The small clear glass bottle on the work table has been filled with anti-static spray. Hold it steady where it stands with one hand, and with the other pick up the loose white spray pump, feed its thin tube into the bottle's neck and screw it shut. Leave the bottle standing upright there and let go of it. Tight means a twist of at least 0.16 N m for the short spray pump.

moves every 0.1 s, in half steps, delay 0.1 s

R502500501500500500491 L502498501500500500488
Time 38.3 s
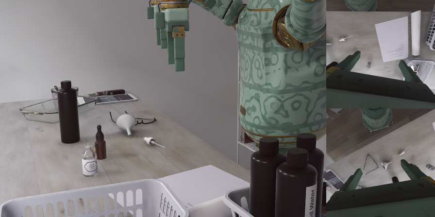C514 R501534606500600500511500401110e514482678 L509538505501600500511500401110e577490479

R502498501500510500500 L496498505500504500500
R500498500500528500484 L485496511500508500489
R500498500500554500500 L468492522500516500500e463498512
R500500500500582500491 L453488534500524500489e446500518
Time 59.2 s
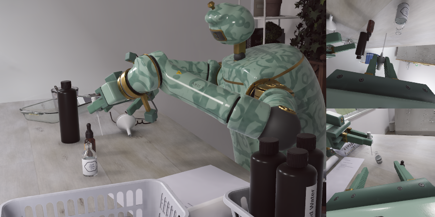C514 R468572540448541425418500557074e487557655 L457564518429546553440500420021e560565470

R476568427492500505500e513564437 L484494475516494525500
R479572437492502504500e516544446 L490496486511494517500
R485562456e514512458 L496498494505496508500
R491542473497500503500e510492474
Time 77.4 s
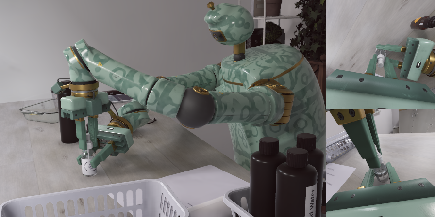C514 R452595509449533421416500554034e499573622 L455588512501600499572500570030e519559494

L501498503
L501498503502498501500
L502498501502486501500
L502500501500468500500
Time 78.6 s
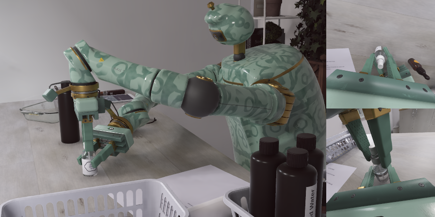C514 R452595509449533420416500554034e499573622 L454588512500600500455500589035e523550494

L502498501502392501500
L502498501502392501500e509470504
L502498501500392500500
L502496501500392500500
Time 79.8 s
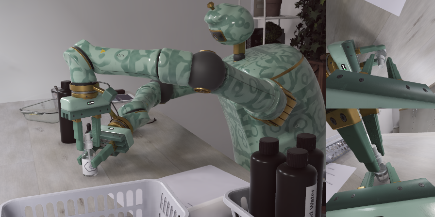C514 R452595509449533420416500554034e499573622 L454588512500600500422500437035e526538496

hold
hold
L501500503
hold
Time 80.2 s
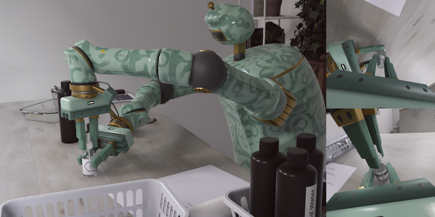C514 R452595509449533420416500554034e499573622 L454588512500600500422500437021e526538496

L501500503500500500494
L502500501500504500500
L502500501500522500500
L502500501500546500500
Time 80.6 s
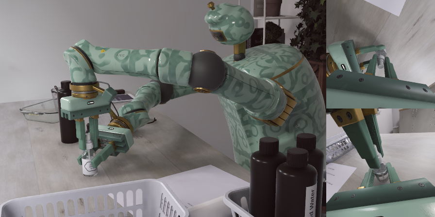C514 R452595509449533420416500554034e499573622 L454588512500600500421500438021e526538496

L502500501500576500500
L502500501500598500500
L502500501500608500500
L502500501500610500500e496520494
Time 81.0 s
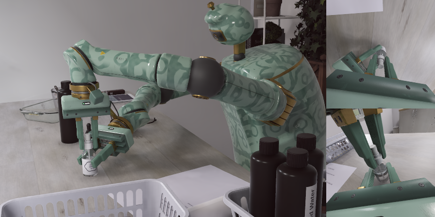C514 R452595509449533420416500554034e499573622 L454588512500600500401500484021e525542495

L501500503498612499500
L501500503497610501500
L501500503499610502500
L502500501500610500500
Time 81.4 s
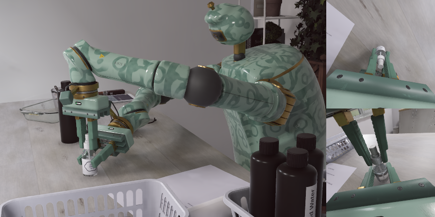C514 R452595509449532420416500554034e499573622 L454588512501600500421501561021e523547494

L500500500500610500500
L499500502500610500500
L502498501499608502500
L502498501499608502500
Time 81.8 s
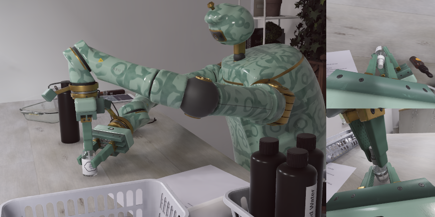C514 R452595509449533421416500554034e499573622 L454588512501600499500501600021e521554494

L502500501500602500500
L499500502500592500500
L499498502502568501500
L501498503501544503500
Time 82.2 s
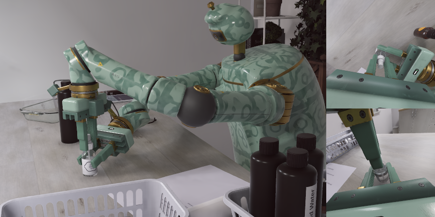C514 R452595509448533421416500555034e499573622 L454588512501600499560500580021e520558494

L502498501501522503500
hold
hold
hold
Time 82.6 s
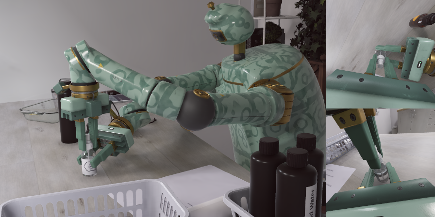C514 R452595509447533422417500556034e500573622 L454588512500600500573500568021e520560494

hold
hold
hold
hold
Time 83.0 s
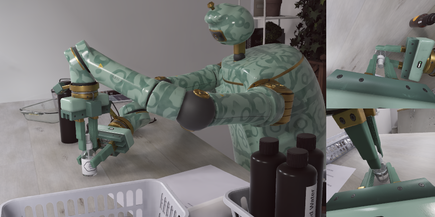C514 R452595509447533422417500556034e499573622 L454588512500600500573500568021e520560494

hold
hold
hold
hold
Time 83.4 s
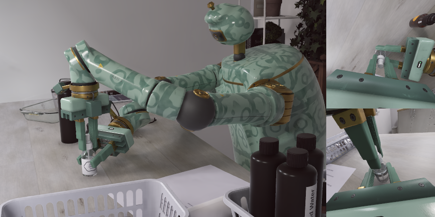C514 R452595509447533422417500556034e499573622 L454588512500600500573500569021e520560494

hold
hold
hold
hold
